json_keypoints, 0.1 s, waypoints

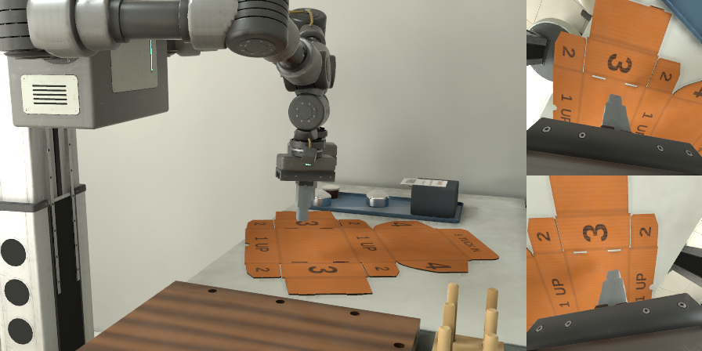R 489 -12 95, -5 -4 -100, -90 -43 6, 0. L 475 188 90, -2 0 -100, 96 26 -2, 0. Base. Camera 679 -1144 410, -23 95 -20, 97 23 0
{"right": {"points": [495.5, -7.6, 214.3, 498.4, -7.6, 93.9, 480.3, -16.1, 95.1]}, "left": {"points": [476.8, 187.7, 209.9, 484.5, 190.4, 89.8, 465.2, 185.2, 90.1]}, "base": [0.0, 0.0, 0.000]}

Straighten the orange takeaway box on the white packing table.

{"right": {"points": [527.6, -8.9, 209.0, 535.8, -6.8, 88.8, 516.7, -12.7, 89.1]}, "left": {"points": [480.1, 182.2, 204.9, 489.4, 184.9, 84.8, 469.9, 179.8, 84.9]}, "base": [0.6, 0.0, -0.001]}
